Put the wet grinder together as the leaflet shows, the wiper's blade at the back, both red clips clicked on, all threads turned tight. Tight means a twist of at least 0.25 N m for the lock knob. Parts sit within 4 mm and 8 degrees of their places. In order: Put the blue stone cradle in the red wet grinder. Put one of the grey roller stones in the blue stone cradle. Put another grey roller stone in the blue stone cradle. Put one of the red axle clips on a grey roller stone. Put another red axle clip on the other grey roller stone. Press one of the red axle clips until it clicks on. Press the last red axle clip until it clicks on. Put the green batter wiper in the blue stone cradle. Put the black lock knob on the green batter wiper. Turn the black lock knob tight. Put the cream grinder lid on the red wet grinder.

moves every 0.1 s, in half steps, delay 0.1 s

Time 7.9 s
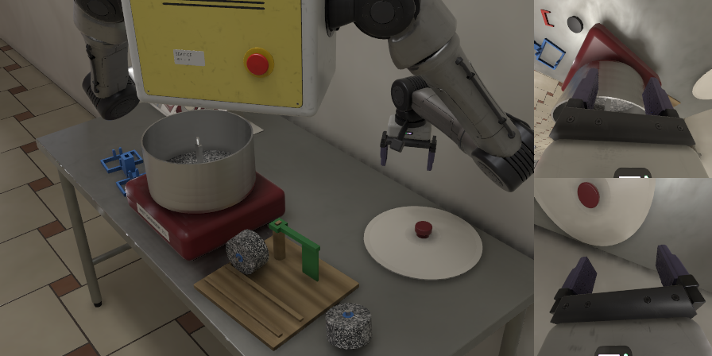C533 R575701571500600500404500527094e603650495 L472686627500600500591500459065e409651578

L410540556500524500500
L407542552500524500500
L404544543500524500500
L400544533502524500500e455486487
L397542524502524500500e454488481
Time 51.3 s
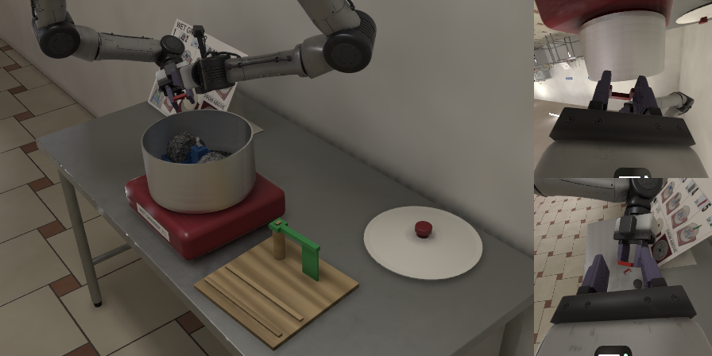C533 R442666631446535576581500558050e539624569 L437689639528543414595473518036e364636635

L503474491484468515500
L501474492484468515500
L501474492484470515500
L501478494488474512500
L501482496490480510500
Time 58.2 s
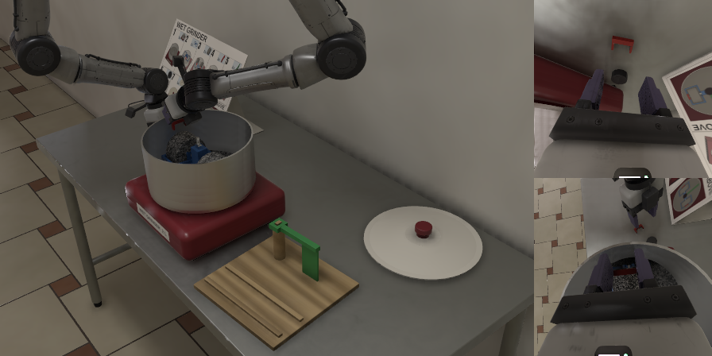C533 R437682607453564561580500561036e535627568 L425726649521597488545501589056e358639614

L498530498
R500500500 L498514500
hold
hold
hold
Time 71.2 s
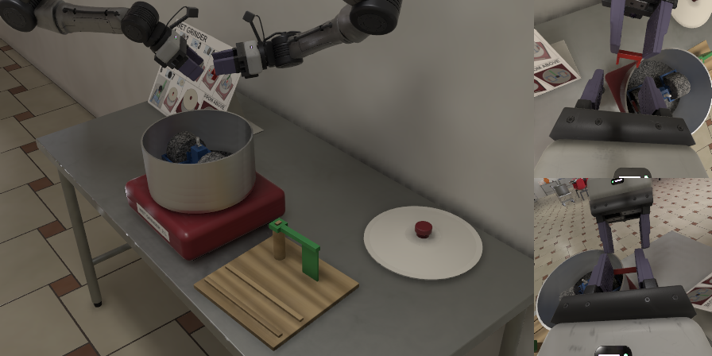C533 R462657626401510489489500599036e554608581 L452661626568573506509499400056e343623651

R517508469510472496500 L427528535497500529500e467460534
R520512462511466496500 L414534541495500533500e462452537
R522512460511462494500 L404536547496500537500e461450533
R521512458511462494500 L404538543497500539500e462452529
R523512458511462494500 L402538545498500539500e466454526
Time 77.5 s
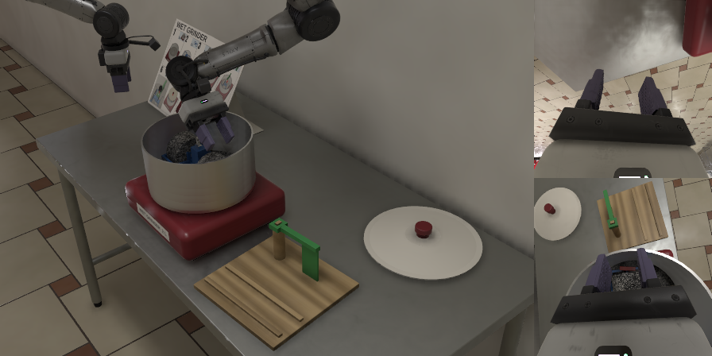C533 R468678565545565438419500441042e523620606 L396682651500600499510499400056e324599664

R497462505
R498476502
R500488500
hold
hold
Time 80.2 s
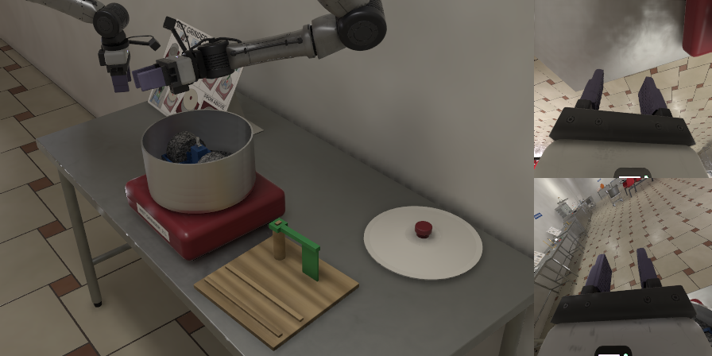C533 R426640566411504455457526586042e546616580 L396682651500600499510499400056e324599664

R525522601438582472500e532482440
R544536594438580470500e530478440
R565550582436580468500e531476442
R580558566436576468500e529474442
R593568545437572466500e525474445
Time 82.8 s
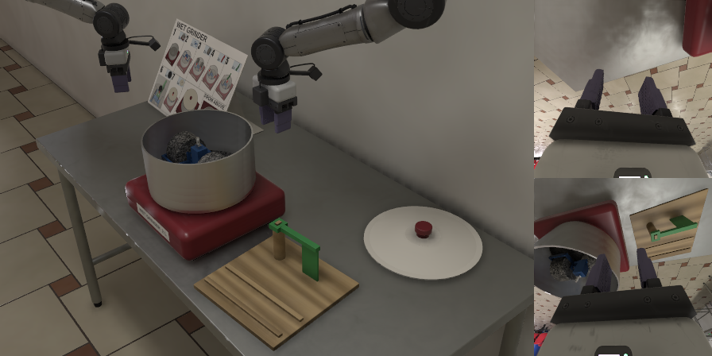C533 R499672570500600500559500419042e567590540 L396682651500600499510499400056e324599664

R487504498500500500460
R473508496
R459514495500500500465
R442520492
R425526490
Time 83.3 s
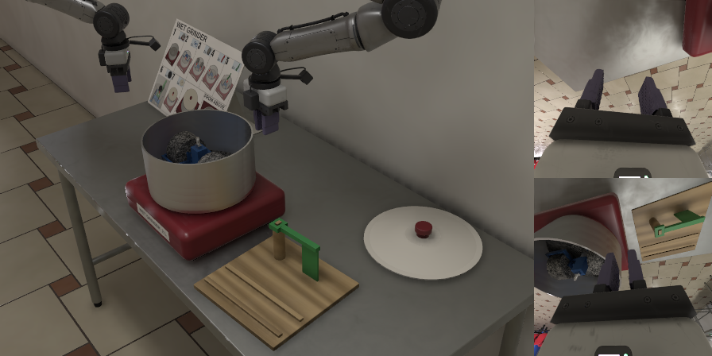C533 R493674569500600500559500419013e564596541 L396682651500600499510499400056e324599664

R415528488
R412530486
R423526487
R436522491
R459520495
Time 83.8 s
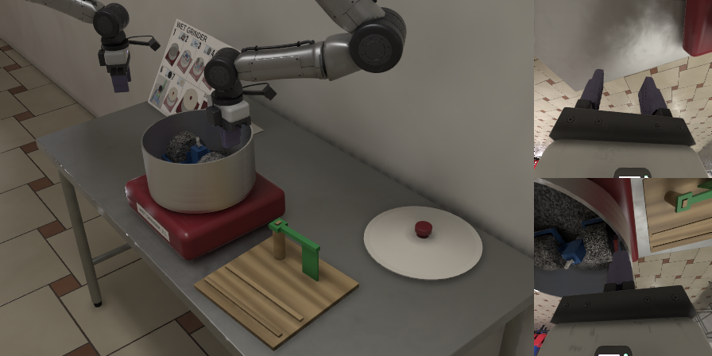C533 R472681566500600500559500419000e550614545 L396682651500600499510499400056e324599664

R479518497
R496512499
R500506500
hold
hold
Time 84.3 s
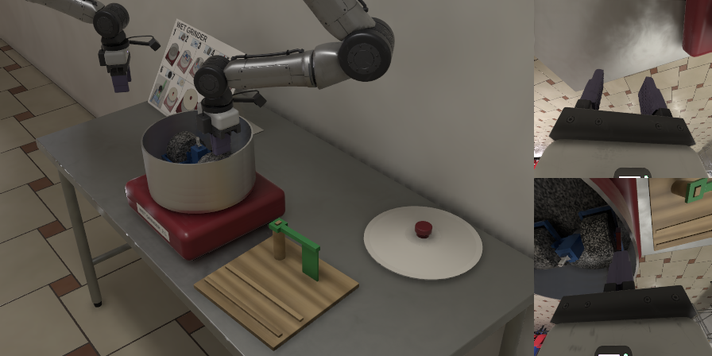C533 R468685565500600500559500419000e545619546 L396682651500600499510499400056e324599664

hold
R500508500500504500500
R500520500500508500500
R500540500498510500500
R500554500498510500500
R500554502500508500500
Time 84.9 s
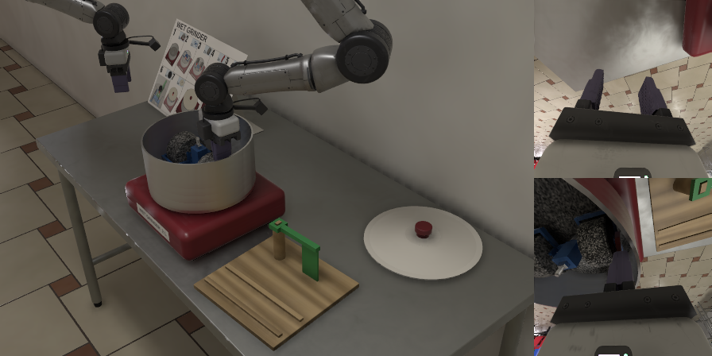C533 R468691565500600499554499416000e544619546 L396682651500600499510499400056e324599664

R500544500
R500530500
R500520500
hold
hold
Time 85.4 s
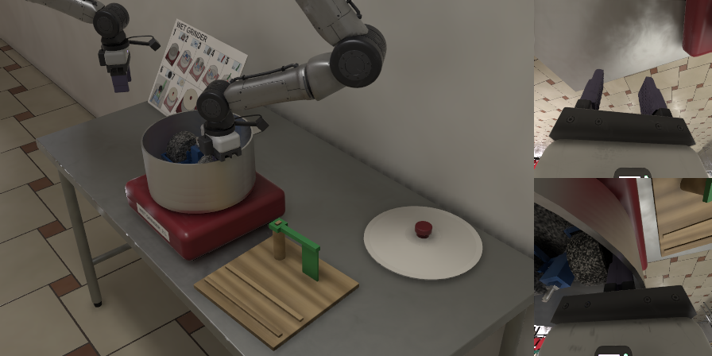C533 R468699565500600500552500415000e541622546 L396682651500600499510499400056e324599664

R500506500
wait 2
R500506500500496500500
R500506500500494500500
R500506500500492500500
R500506500500490500500
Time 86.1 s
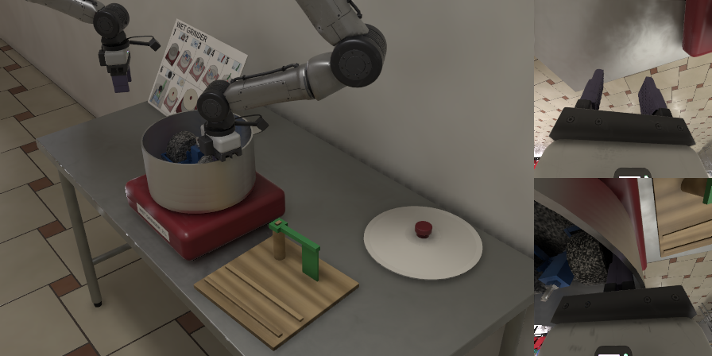C533 R468699565500600500554500416000e541622546 L396682651500600499510499400056e324599664

R500506500500488500500
R500506500500486500500
R500506500498486500500
R500506500498488500500
R500506500500490500500
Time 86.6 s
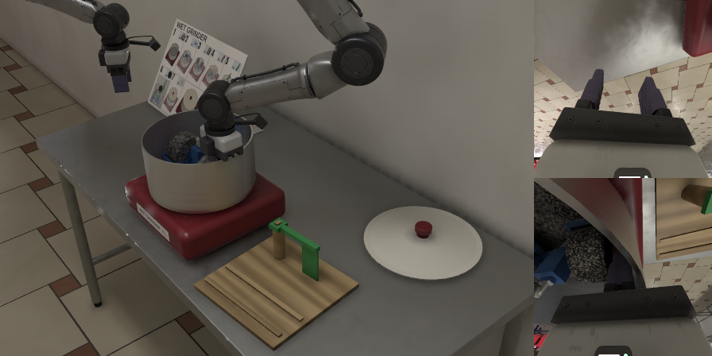C533 R469699565500600500562500422000e542621548 L396682651500600499510499400056e324599664

R500506500500492500500
R500508500
R500512500
R500516500
R498516500
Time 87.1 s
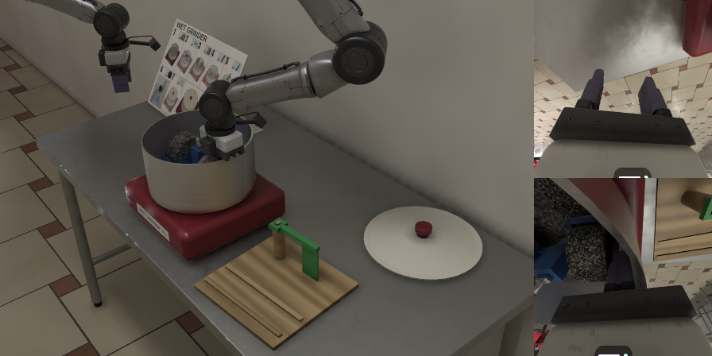C533 R469699565499600500567500425000e542621549 L396682651500600499510499400056e324599664

R498516500
hold
R500508500
R500496500
R500478500500502498500
R498456500500506500500e510490500
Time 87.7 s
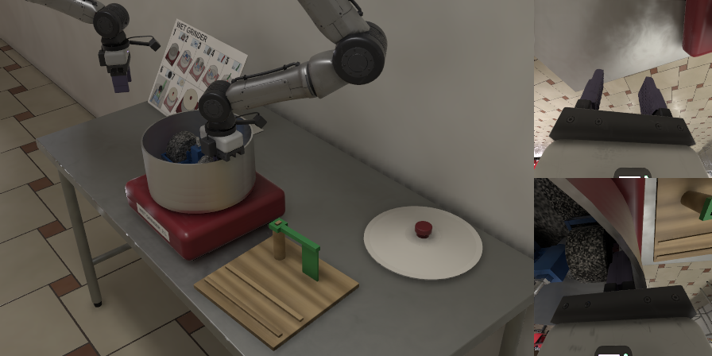C533 R469699565500600500567500425000e542621549 L396682651500600499510499400056e324599664

R500442498500510500500
R500440498500512500500
R499454496500512500500
R498470498500508500500
hold
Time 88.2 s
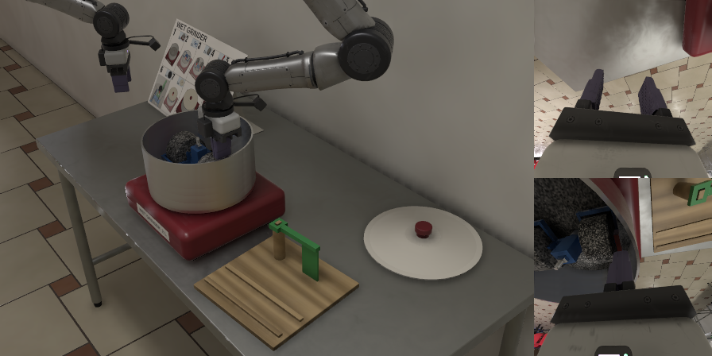C533 R468686565500600500560500420000e545619547 L396682651500600499510499400056e324599664

R500496502
hold
hold
R495496507
R487492518
R474484537
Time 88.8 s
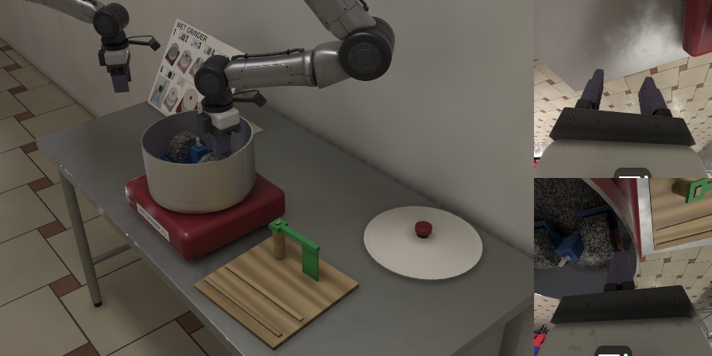C533 R468684565500600500559500419000e545619547 L396682651500600499510499400056e324599664

R462476553
R447472572
R439472583
R432482591
R433496593
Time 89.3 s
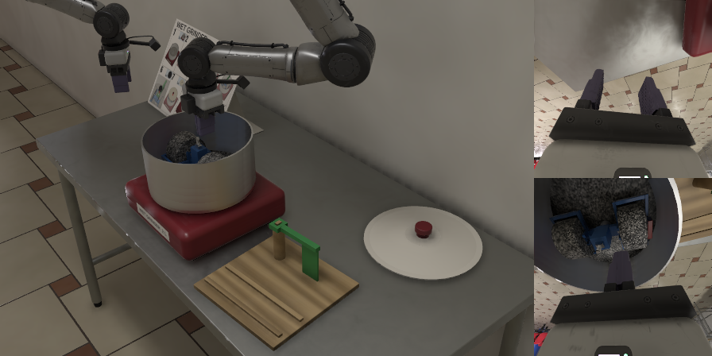C533 R459679578500600500559500419000e536627558 L396682651500600499510499400056e324599664

R435514592500498500500
R438528590
R444532576
R454530563500500500500
R469522542
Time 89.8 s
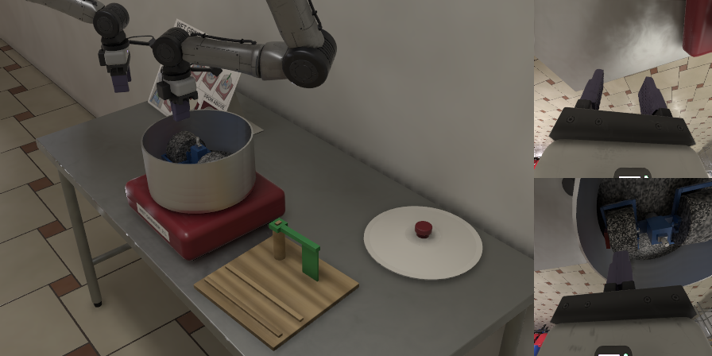C533 R440682603500600500560500420000e517634576 L396682651500600499510499400056e324599664

R482514525
R494506511
hold
R500500500
hold
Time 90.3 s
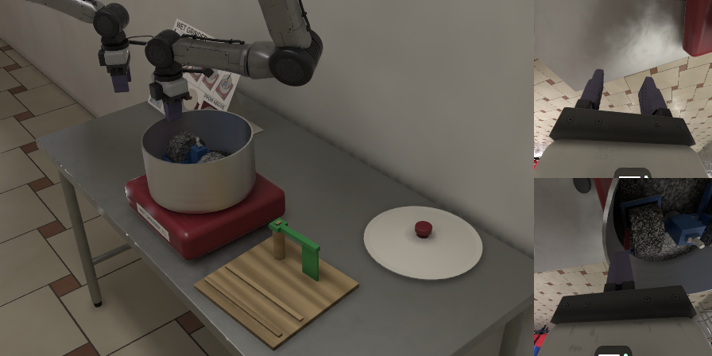C533 R436686609500600500560500420000e512635580 L396682651500600499510499400056e324599664

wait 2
R500508500500504500500
R500518500500508500500
R500536498500510500500
R500550498500510500500
R500552498500508500500
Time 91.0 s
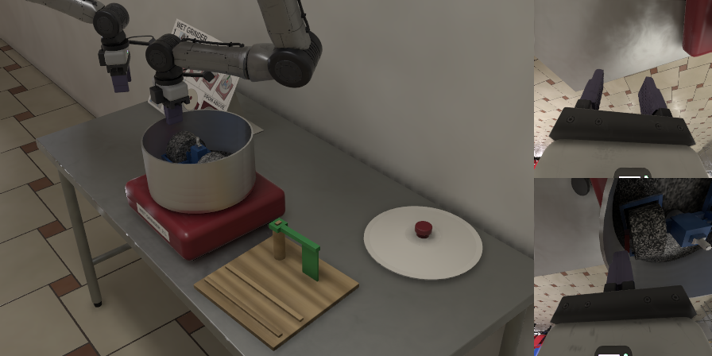C533 R436689609500600500556500417000e511636579 L396682651500600499510499400056e324599664

R500542500
R500530500
R500520500
R500510500
hold
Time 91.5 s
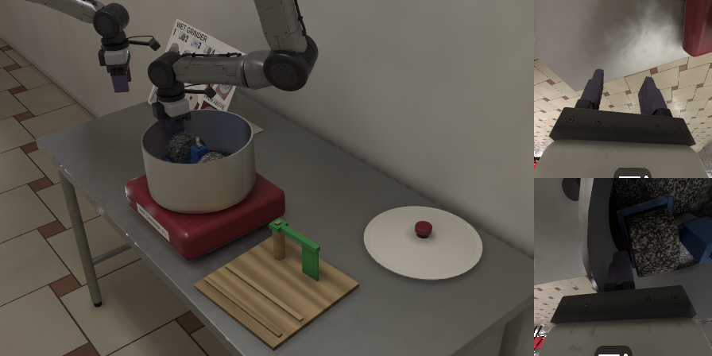C533 R435699609500600500553500415000e509636577 L396682651500600499510499400056e324599664

hold
R502506498500498500500
R502506498500494500500
R502506500500492500500
R500506500500490500500
R500506500500488500500
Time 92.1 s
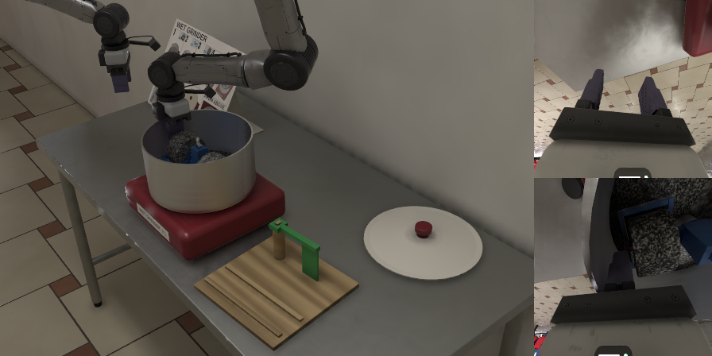C533 R435699609500600499555500417000e509636578 L396682651500600499510499400056e324599664

R500506498500486500500
R502506498500486500500
R502506500500488500500
R500506500502490500500
R500506500502492500500
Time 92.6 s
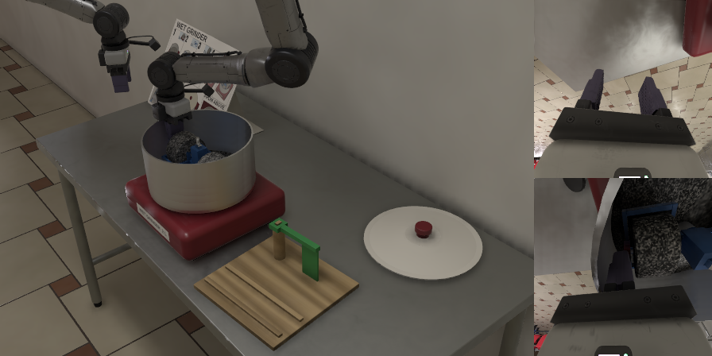C533 R435699609500600499565499424000e510636580 L396682651500600499510499400056e324599664

R502510500
R502512500
R502516500
R502518500
hold
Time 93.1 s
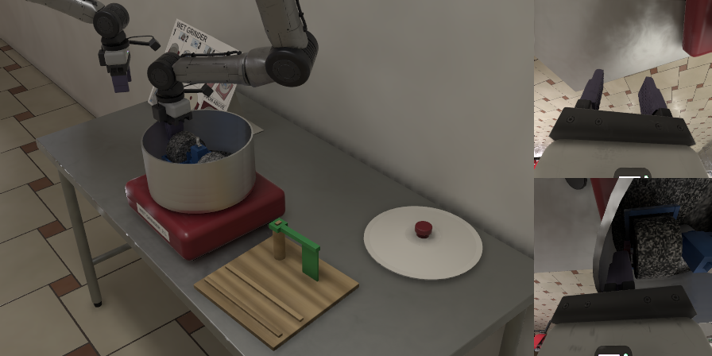C533 R435700609500600500567500426000e510635580 L396682651500600499510499400056e324599664

R502516500
R502508500
R502498500
R502480502500502500500
R502460502500506502500
R501446504500510502500
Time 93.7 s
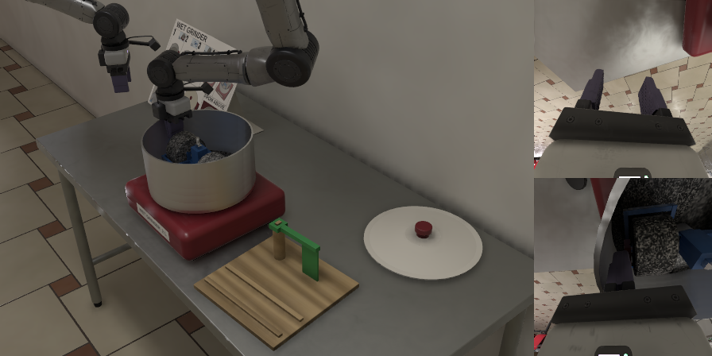C533 R435697609500600499567499425000e510636580 L396682651500600499510499400056e324599664

R502444502500512500500
R500456502500512500500
R500472500500508500500
R500488500
R500496500
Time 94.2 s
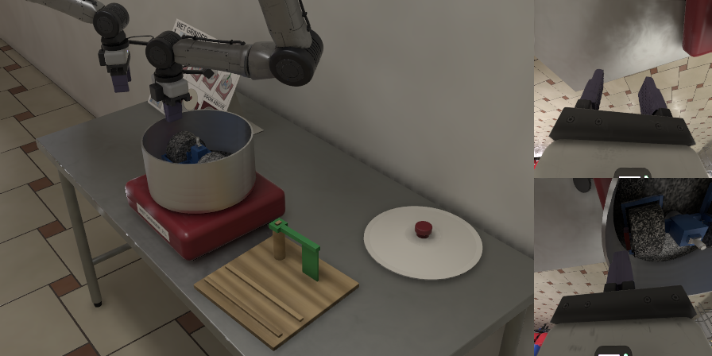C533 R436686609499600500560500420000e512635580 L396682651500600499510499400056e324599664

hold
hold
R500508500
R500520498
R499536496
R499548496
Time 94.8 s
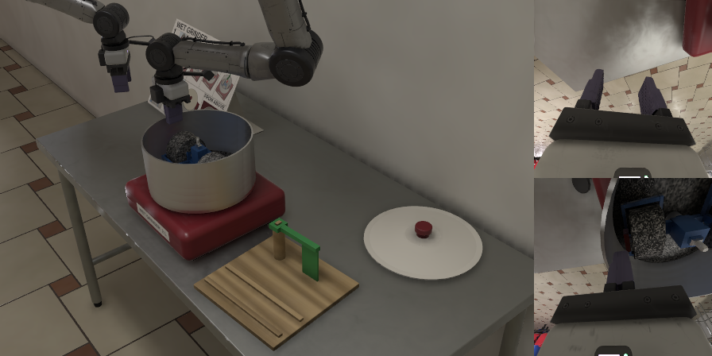C533 R436688609500600500560500420000e512635580 L396682651500600499510499400056e324599664

R500550498
R500544500500498500500
R500534500
R502528500
R502522500
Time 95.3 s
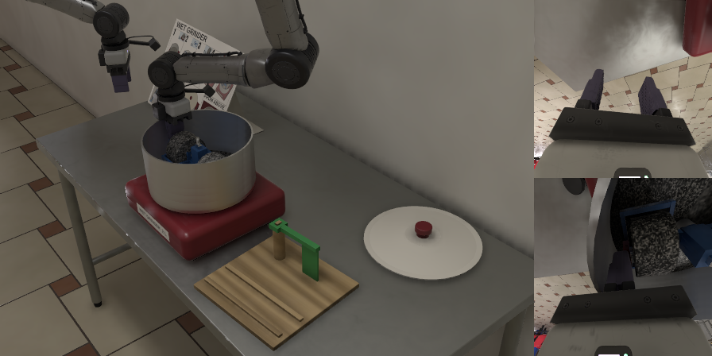C533 R435699609500600500561500420000e510636579 L396682651500600499510499400056e324599664

R502522500
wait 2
R502514500
R502502500
R502484500
R502462500
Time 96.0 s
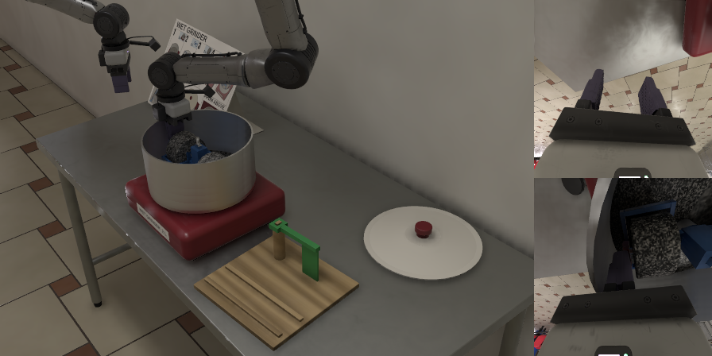C533 R435699609500600499561500420000e509636579 L396682651500600499510499400056e324599664

R500444502500502500500
R501442504
R500454502
R500470502
R500486500
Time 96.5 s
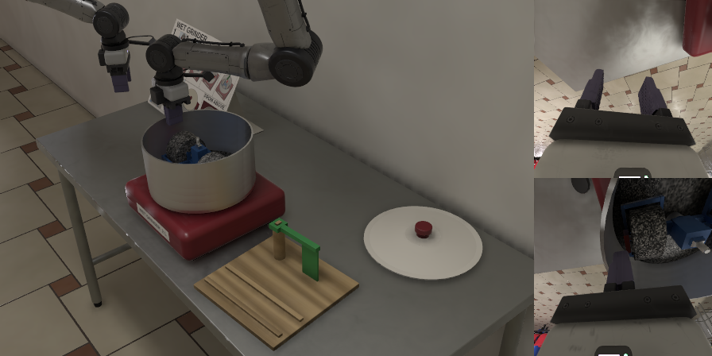C533 R436688609500600500560500420000e512635580 L396682651500600499510499400056e324599664

hold
R500500500
hold
R500500500500500500540
R508498497500504500540
R519496493500508500540
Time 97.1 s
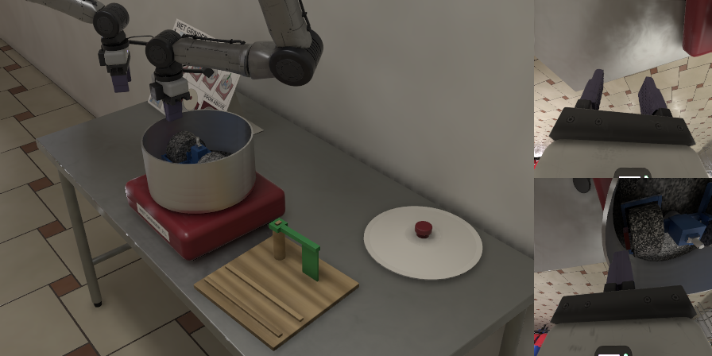C533 R436686609500600499560500420000e512635580 L396682651500600499510499400056e324599664

R538492485500516500540
R556490480500522500540
R573486473500530500539
R586482469500536500500
R593482464500538500500
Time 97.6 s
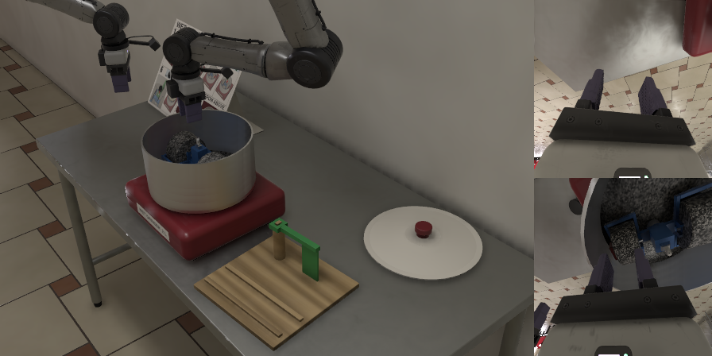C533 R449683605499600499543500410040e522633572 L396682651500600499510499400056e324599664

R595482460500538498500
R590486456500540498500
R585488449500540500500
R579492440500540500500
R576496432500538500500
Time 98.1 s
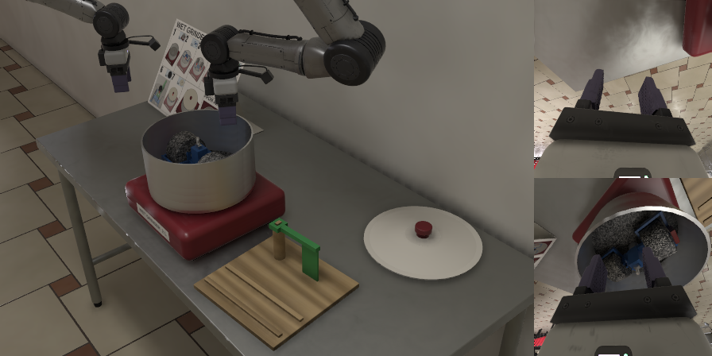C533 R473679593499600500509500400057e540623553 L396682651500600499510499400056e324599664

R569504427500538498500
R562512423500540498500
R549522421500540500500
R541532418500540500500
R533542417500538500500
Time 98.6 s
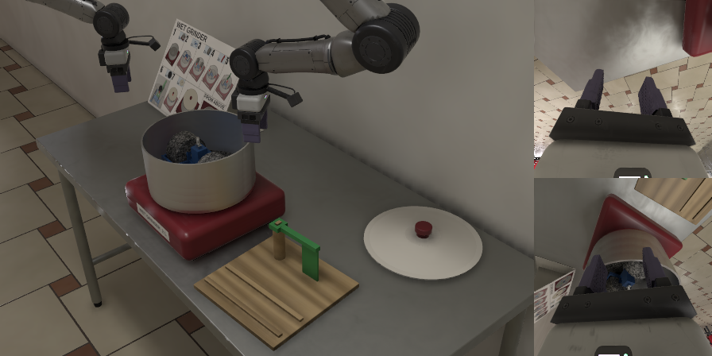C533 R489681574500600500473500404057e552608533 L396682651500600499510499400056e324599664

R526550416500538500500
R522554415500540500500
R520556415500540500500
R520556417500538500500e490486467
R519556422500536500500e489492473
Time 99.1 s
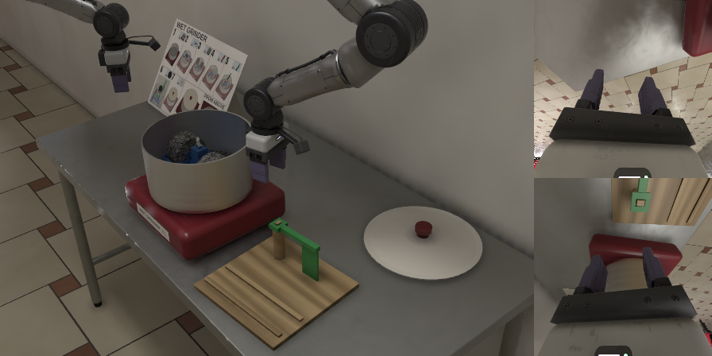C533 R495695552500600500441500419057e552600519 L396682651500600499510499400056e324599664

R514556439500530500500
R509556456500520500500
R505544479500510500500
R503530493
R500514502
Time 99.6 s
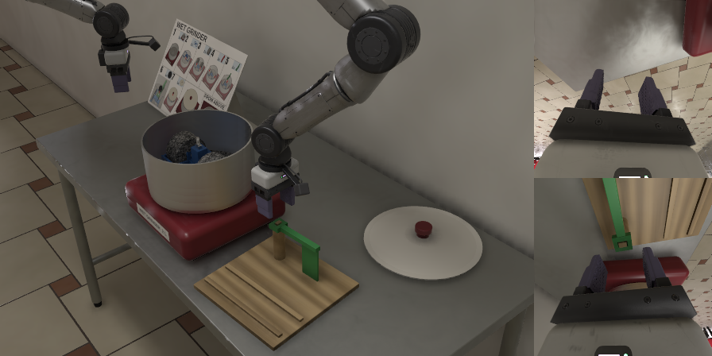C533 R498708540500600500427500432057e548601514 L396682651500600499510499400056e324599664

hold
hold
hold
R500510498
R500520498
R500536498500498498500
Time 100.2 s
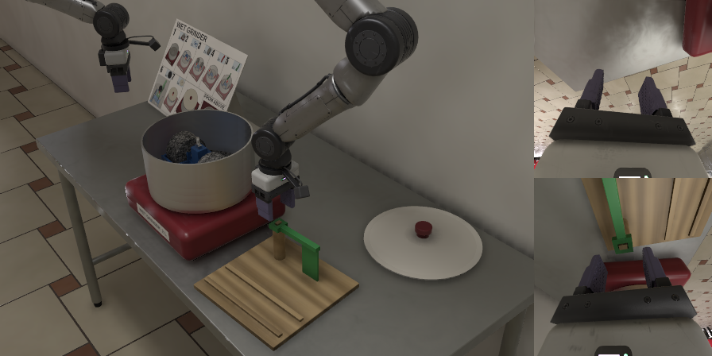C533 R498710540500600500427500432057e546603515 L396682651500600499510499400056e324599664

R500544500
R500540500
R500526500
R502512500
R500504500
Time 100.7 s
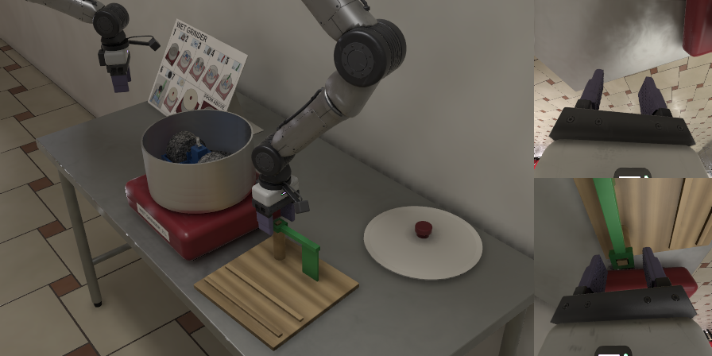C533 R498719540501600500428500431057e542608516 L396682651500600499510499400056e324599664

hold
R500500500500500500460
R500500500500500500460
R500500500500500500460
R500500500500500500460
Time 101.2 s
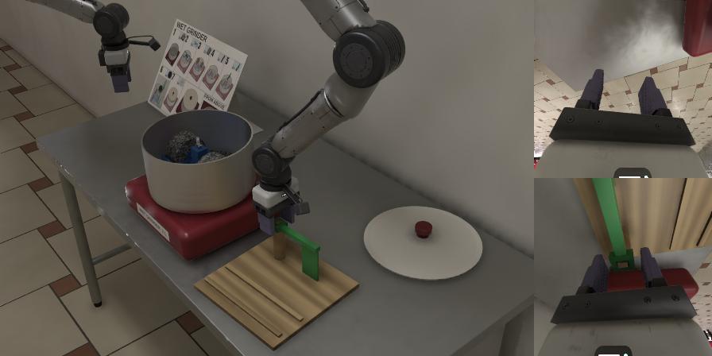C533 R498720540501600500428500431047e542609516 L396682651500600499510499400056e324599664

R500500500500500500460
R500500500500500500467
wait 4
R500490500 L505500503500496500500
R498478500500498500500 L512500510498492502500
R496458501500496500500 L521500519496486503500
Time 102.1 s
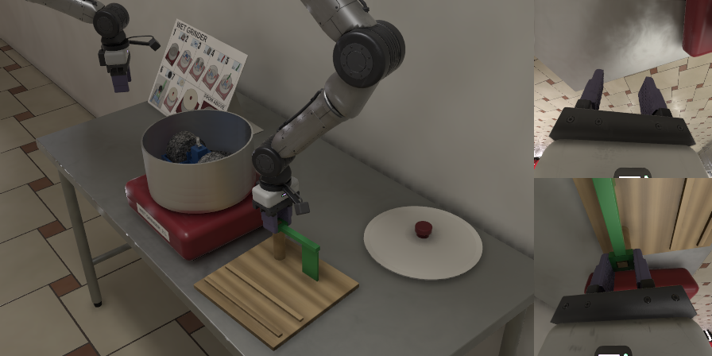C533 R498719540500600500428500431031e542608516 L396682651500600499511499401056e324599664

R490440502500490500500 L531500527495480505500
R474424504500478500500 L541500538495472505500
R460416505500468500500 L550500544493466505500
R452414506500464500500 L552500546491462508500
R450414506500462500500 L556498541491462508500e554518521
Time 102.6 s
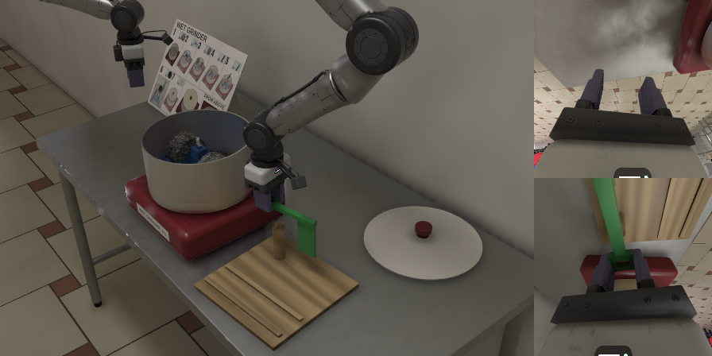C533 R493703541501600500438500421031e547601514 L405682659497600494531496405056e332603667

R450412506498460500500 L562498528491462508500
R450412506498460500500 L564500516491462508500
R450414506500460500500 L562508498491462508500
R448414507500460500500e495510505 L559516488491462508500
R449414509500460500500 L547532480491462508500
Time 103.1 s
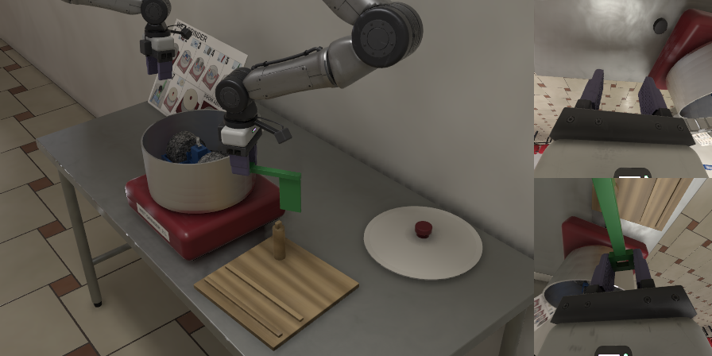C533 R481680542500600500469500405031e549599514 L421682665494599484562491422056e346610670

R448420515500460500500 L536546476491464508500
R443436524500460500500 L526558471493464507500
R439452537500460500500 L521562470493462507500
R436474555500462500500 L519564470491462508500
R436490568500462500500 L521564470491462506500
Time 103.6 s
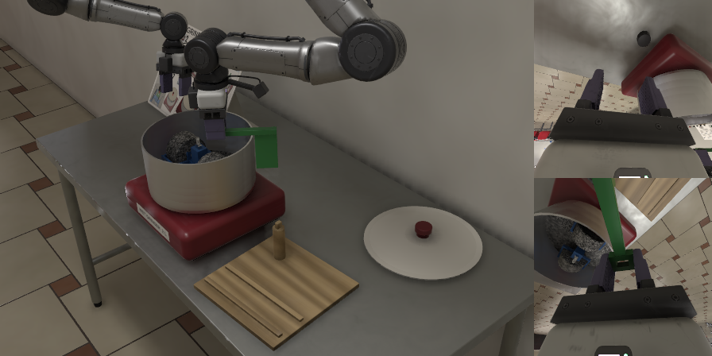C533 R467662547501600500504500400031e542608516 L430694659494596474585492448056e357620664

R447498580500460500500 L521564470493462507500
R458500586500460500500 L521564470493462507500
R473500594500462500500 L523564470491462506500
R480502599500462500500 L521564470491462506500
R486510598500462500500 L519564470493464507500e541524467
